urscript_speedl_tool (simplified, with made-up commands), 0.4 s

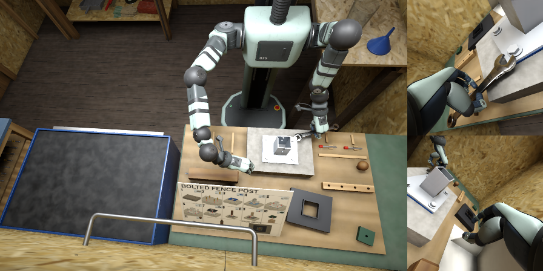R 93 945 244, 32 94 -9, 91 -34 -24, 15, tips 13 20 105, 13 59 106, 6 37 62, -8 34 56. L 428 1050 433, 3 100 -1, -26 2 97, 7, tips 14 -25 91, 15 -51 92, 6 -38 53, -9 -35 47. Base. Camera 1136, -8 92 39, 100 9 0

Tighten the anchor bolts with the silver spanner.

right: speedl(in_tool([0.000, 0.000, 0.000, 0.00, 0.00, 0.00]), a=5)
right: rq_move(206)
right: set_thumb([0.000, 0.000, 0.000])
right: set_index([0.000, 0.000, 0.000])
right: set_middle([0.000, 0.000, 0.000])
right: set_ring([0.000, 0.000, 0.000])
left: speedl(in_tool([0.013, -0.002, 0.004, 0.01, 0.02, -0.02]), a=5)
left: rq_move(255)
left: set_thumb([0.000, 0.000, 0.000])
left: set_index([0.000, 0.000, 0.000])
left: set_middle([0.000, 0.000, 0.000])
left: set_ring([0.000, 0.000, 0.000])
set_base([0.000, 0.000, 0.000])
